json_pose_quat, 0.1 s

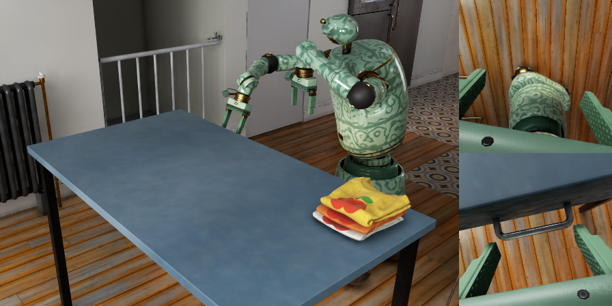R 683 45 784, 36 21 -91, 52 -85 1, 86. L 441 267 943, 1 0 -100, 28 -96 0, 110. Base. Camera 992 2072 1553, -13 -91 -40, -99 14 0
{"right": {"position": [0.683, 0.045, 0.784], "rotation": [0.052, -0.940, -0.268, -0.207], "gripper": 0.086}, "left": {"position": [0.441, 0.267, 0.943], "rotation": [0.002, 0.990, 0.143, 0.004], "gripper": 0.110}, "base": [0.000, 0.000, 0.000]}

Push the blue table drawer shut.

{"right": {"position": [0.659, 0.026, 0.810], "rotation": [0.044, -0.947, -0.270, -0.168], "gripper": 0.110}}
